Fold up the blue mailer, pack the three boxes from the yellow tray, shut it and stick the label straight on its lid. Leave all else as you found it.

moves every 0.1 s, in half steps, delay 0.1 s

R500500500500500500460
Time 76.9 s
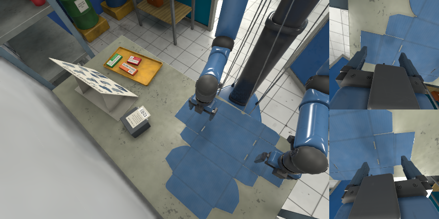C563 R521675328500600500419500559094e550641398 L584684266500600500419500559094e628638331

R496502501500500500460 L495502506
R487504499498500501460 L488504514
R474510498498502501500 L471510528500502500500
R461520496497504502500 L453518545500504500500
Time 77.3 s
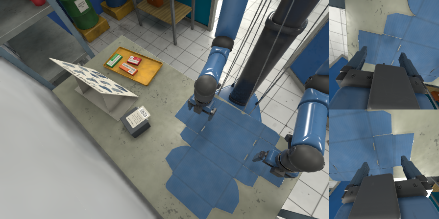C563 R519676328499600500419500559090e550641398 L582685268500600500419500559094e628638332

R445528495498504504460 L441524559500506500500
R433532496496504505460 L434526563500506500500
R429534493496506505460 L434526563500504500500
R431536492496506505460 L438528561500504500500
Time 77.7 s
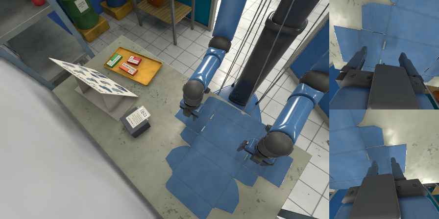C563 R506683327497600498421499562032e546640397 L568691281500600500421500562094e625639337

R442544484500504503500 L453538545501504502500
R461554476503502498500 L474550523
R477556474507500495500 L491548509
R491554477505500497500 L500536503
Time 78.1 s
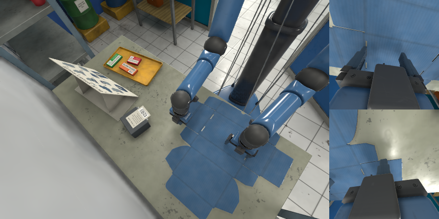C563 R495694323497600499423499564000e540637392 L560700289500600500423500563094e622639340

R500546486503500498500 L500526500
R505540494 L500518500
R505530497 L501518502
R502522496 L501524502
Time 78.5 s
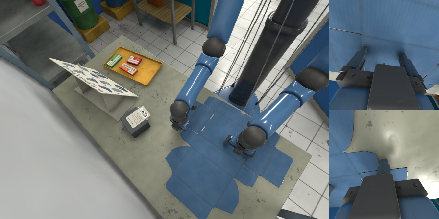C563 R495703320499600501423498563000e537633386 L560704289500600500423500563094e621638340

R503512493 L501528502
R506510491
R509510489
R511510485
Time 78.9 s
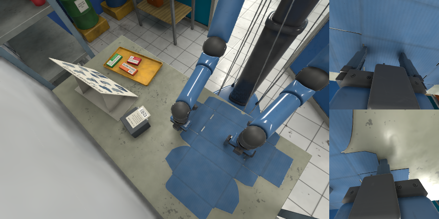C563 R496705320498600501423498563000e537633385 L560704289500600499423500563094e621638339

R510510486
hold
hold
R504508492
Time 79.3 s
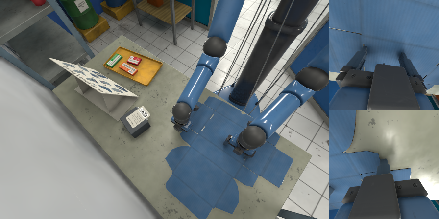C563 R496705319498600502423497563000e537632385 L560704289500600500423500563094e621638339

R505496489
R502484486 L501528502
R506470484
R507464483497500495500
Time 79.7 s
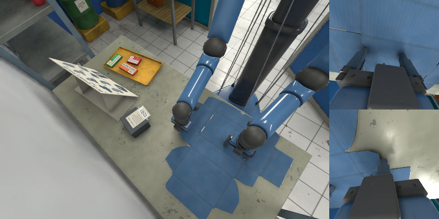C563 R497702318498600502423497563000e538633385 L560704289500600500422500563094e621638339

R512466479492500489500
R517468479487500485500
R520472476486500483500
R523478474487498482500
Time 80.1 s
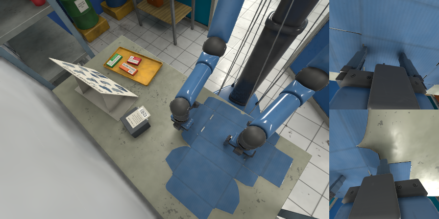C563 R499694316505600496423507563000e537633386 L560704289500600500422500563094e621638339

R530482469489500484500
R535488463488500486500
R538494461493500490500
R541498461495500493500
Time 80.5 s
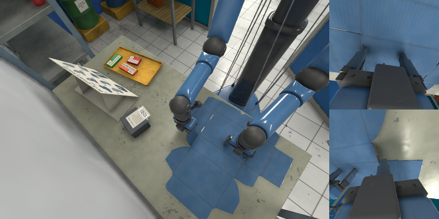C563 R506690310516598487424520562000e537633386 L560704289500600500422500563094e621638339

R536502465
R530506469498500497500
R525508473
R522512475
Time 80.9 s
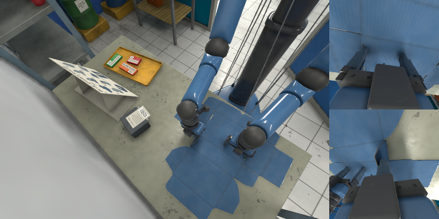C563 R514690304518597485425523561000e539632383 L560704289500600500422500563094e621638339

R523516477
R521518478504500502500
R518522480506500505500
R515526480506500508500
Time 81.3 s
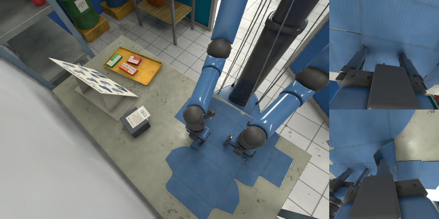C563 R519693300517598487424521562000e541631380 L560704289500600500422500563094e621638339

R515532482509500509500
R513538484509500509500
R510536486506500505500
R505530489503500505500
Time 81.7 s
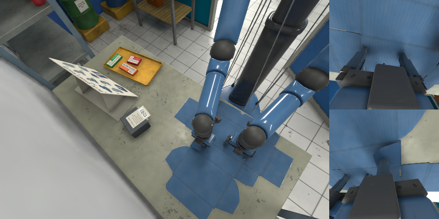C563 R523700297510599492423512563000e543628375 L560704289500600500422500563094e621638339

R501520494502500503500
hold
R498508497
hold
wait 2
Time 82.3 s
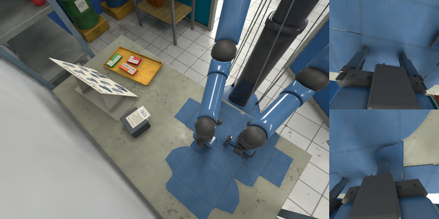C563 R523702296508599493423510563000e544627373 L560704289500600500422500563094e621638339

hold
R495496503
R492480516
R491458533500494500500
R497448548501486502500
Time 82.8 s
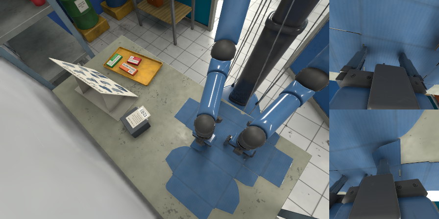C563 R523698299508599493423510562000e544629375 L560704289500600500422500563094e621638339

R522460563503468505500
R548480572505450507500
R563494573506442508500
R568502569506438508500
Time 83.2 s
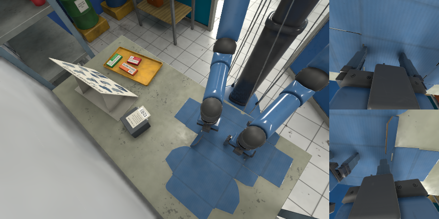C563 R530690314505600497408506539000e549637389 L560704289500600500422500563094e621638339

R570506565505436507500
R573510561503436505500
R575512558501438502500
R577516554502438499500
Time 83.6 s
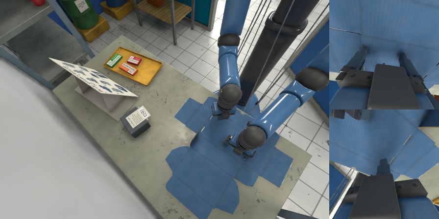C563 R546691328500600500400500491000e558643404 L560704289500600500422500563094e621638339

R579518550503436498500
R578518548502436499500
R577518546502438499500
R573520544503442498500
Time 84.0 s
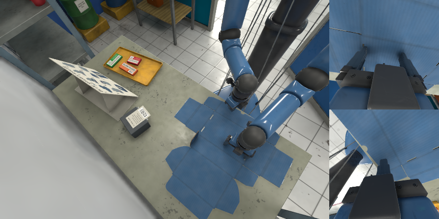C563 R564695341500600500416500446000e562646417 L560704289500600500422500563094e621638339

R556524534502456496500
R534530520500470497500
R512538504
R498540494502496499500
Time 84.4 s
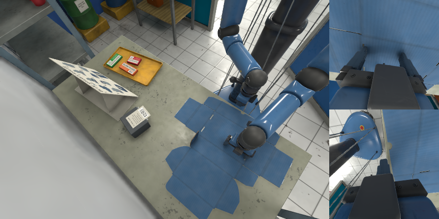C563 R575700348500600501436501423000e562646425 L560704289500600500422500563094e621638339

R493528490
R491516487
R490506485
R486508480
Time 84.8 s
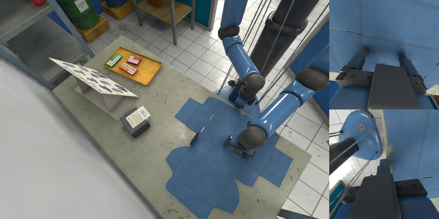C563 R574704347501600502437502422000e562646424 L560704289499600499422500563094e621638339

R487508482
hold
hold
hold
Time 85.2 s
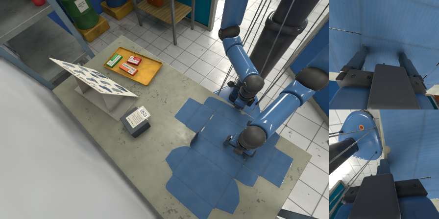C563 R574704346501600502437502422000e562646423 L560704289499600499422500563094e621638339

R490508490
R490506490
R489494491
R489482491498500501500
R489470491
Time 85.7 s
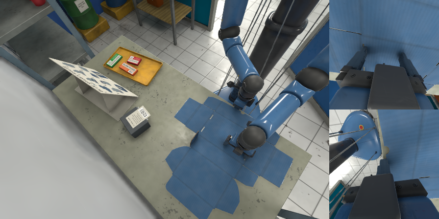C563 R573703345501600502437502422000e562646422 L559704289500600500422500563094e621638339

R488466489497500502500
R486464483491500509500
R483464480486500512500
R483472480486500512500
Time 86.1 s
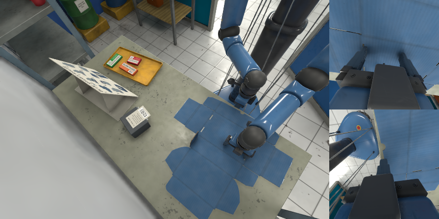C563 R571696343497600497438496422000e562646423 L559704289500600500422500562094e621638339

R484476477485500510500
R479478471485500510500
R473484465486502512500
R466492458491502509500
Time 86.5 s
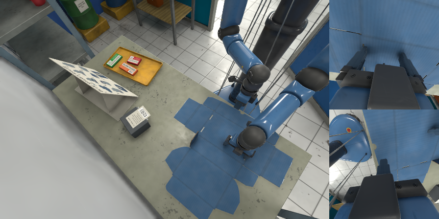C563 R567690338489598486439482423000e562646424 L559704289500600499422500562094e621638339

R463498455495500503500
R466500458
R472502464498500501500
R475506468
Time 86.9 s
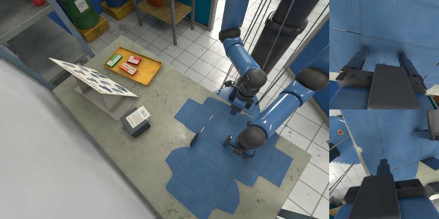C563 R560689330486597482439477424000e562646419 L559704289500600500422500562094e621638339

R475510468
R477514470
R480516475502500499500
R489512484
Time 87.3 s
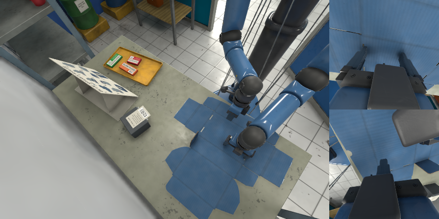C563 R555691324486597482439477424000e562645414 L559704289500600500422500562094e621638339

R494504492
hold
hold
hold
R499502498
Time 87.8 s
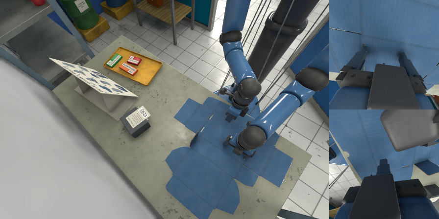C563 R555692323486597483439477424000e562645412 L559704289500600499422500562094e621638339

R499496508
R497488524502502499500
R497482551500514497500
R498480574500530493500
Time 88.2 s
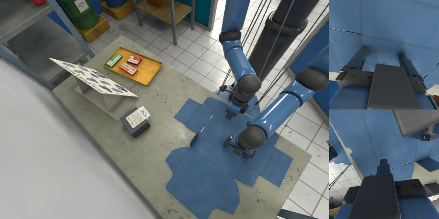C563 R555690328486598483437478425000e562645414 L559704289500600500422500562094e621638339

R496488578499554488500
R493502571498574484500
R492512565500580483500
R487516558501582484500
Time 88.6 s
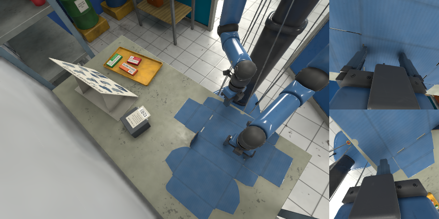C563 R554688345489598487409484461000e562646429 L559704289500600499422500562094e621638339

R477522551502584486500
R467530543504582485500
R459536536507580485500
R460538530508576487500
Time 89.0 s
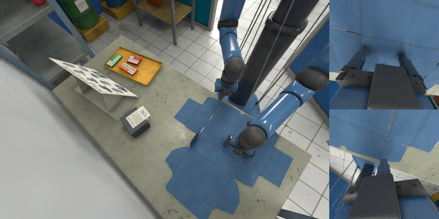C563 R549693357494600494403496522000e563645437 L559704289499600499422500562094e621638339

R466530521506562491500
R473522514505544494500
R483514507502524496500
R491508501502512499500
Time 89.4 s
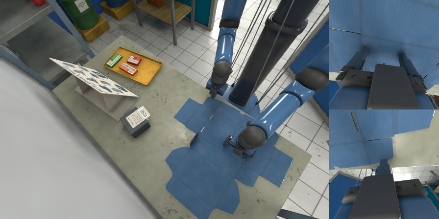C563 R542699362500600500420500560000e565645438 L559704289500600500422500562094e621638339

hold
hold
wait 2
R497502495
R495502493
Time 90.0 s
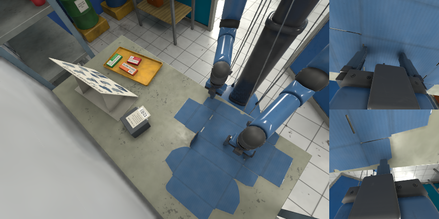C563 R542700362500600500422500563000e565645438 L559704289500600500422500562094e621638339

R495502493
hold
hold
R503502493502494499500 L509528509
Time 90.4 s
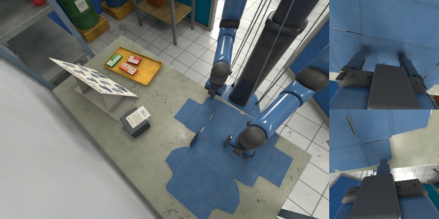C563 R542700362500600500422500562000e565645437 L559704289500600500422500562094e621638339

R510502493502486499500 L513528515
R520500491500472500500 L518528522
R535498490499456498500 L523528526
R545496488499444498500 L524528527
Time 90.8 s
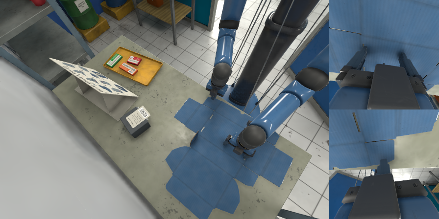C563 R544700360500600501415500553000e565645437 L560704289499600499422500563094e622639340

R550494487500438500500 L523528526503502498500
R550494484502436499500 L519528521
R550496484500436497500
R550498484500436497500
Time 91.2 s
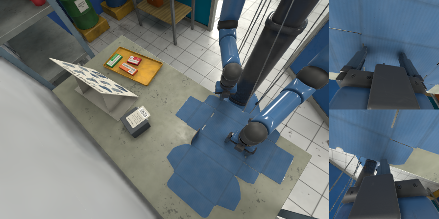C563 R554699358500600501400500510000e563645436 L562704292499600498423500563094e624640343

R550498484502436499500
R550496484500436500500
R550496484499436498500
R548496485500438497500
